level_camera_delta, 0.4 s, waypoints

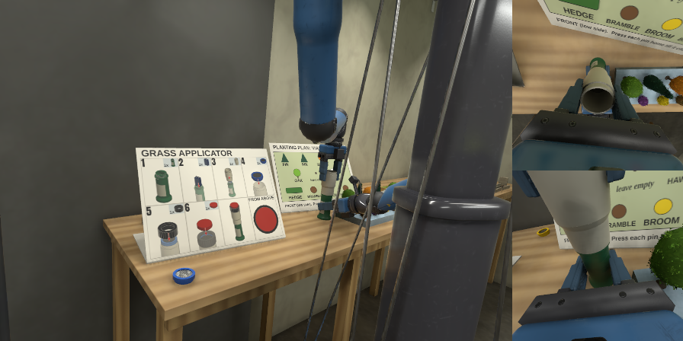R 294 322 1119, -58 31 75, 79 -1 62, 41. L 294 208 1116, 0 100 1, 90 0 44, 52. Base. Camera 372, 1 18 98, 100 -7 0

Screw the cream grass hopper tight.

R496501500500497501490 L499502498498527501491 B500500500
